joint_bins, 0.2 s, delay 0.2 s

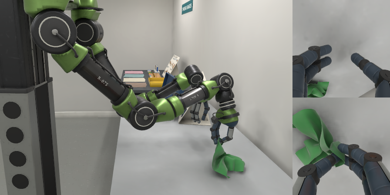R joints -22 39 72 -24 -101 -114, 646 -1 929, -16 21 -97, -62 74 26, 0, tips 0 -4 145, 12 3 147, -12 3 148. L joints -4 21 101 -27 -92 -143, 616 237 943, 0 -1 -100, 75 66 0, 33, tips 0 26 146, 12 -25 147, -12 -24 147. Torso joints 609. Base. Camera 355 -984 1351, -1 97 -24, 100 1 1

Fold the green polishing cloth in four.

127 117 149 123 129 112 1 128 128 128 128 128 128 128 128 128 128 128 128 128 128 128 67 128 128 128 128 128 128 128 128 128 128 128 128 128
